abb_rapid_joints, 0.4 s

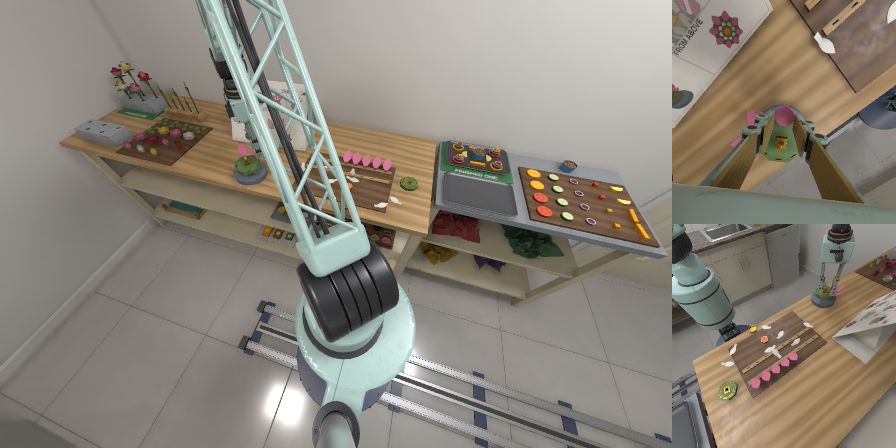R joints 45 43 99 0 37 93, 602 -565 122, 1 -1 -100, -67 74 -2, 37. Torso joints 166. Base. Camera 3 141 745, 18 -55 -81, -95 -31 0
MoveAbsJ [44.6,42.5,99.4,-0.1,37.2,93.5], vmax, fine, tool0;
g_MoveTo 37.4;
Set_torso [165.5];
Set_base [0.0,0.0,0.0];

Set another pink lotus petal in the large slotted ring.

MoveAbsJ [44.6,42.9,100.2,-0.2,35.2,93.8], vmax, fine, tool0;
g_MoveTo 0.0;
